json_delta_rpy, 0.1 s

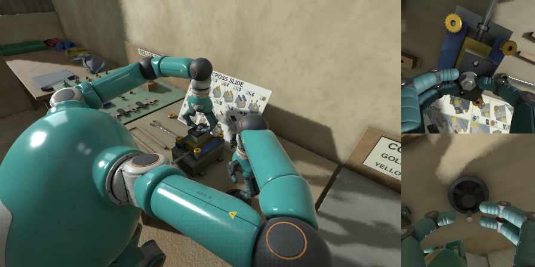R 326 -349 929, 0 0 -100, -32 -95 0, 32, tips 0 -26 129, 12 24 131, -12 24 131. L 400 -101 992, 0 0 -100, -32 95 0, 25, tips 0 22 130, 12 -20 130, -12 -20 131. Base. Camera -59 -533 1453, 58 54 -61, 69 -72 2

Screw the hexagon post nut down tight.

{"left": {"rotation": {"roll": 0.0, "pitch": 0.0, "yaw": 10.2}}}
